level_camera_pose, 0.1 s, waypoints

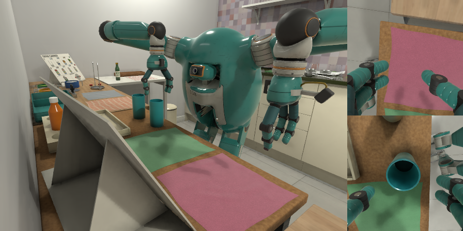R -67 176 859, 0 100 -1, 83 0 56, 85, tips 0 -52 146, 12 51 147, -12 50 147. L 234 199 425, 0 100 1, -77 0 -63, 45, tips 0 31 145, 12 -30 147, -12 -30 147. Base. Camera 1138, 0 32 95, 100 -1 0
R483544465500600499583500556085t500500500i500500500m500500500 L559550356500600501423500437045t500500500i500500500m500500500 B500500500

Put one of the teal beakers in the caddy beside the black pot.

R482546465501600500583500556075t500507500i500495500m500496500
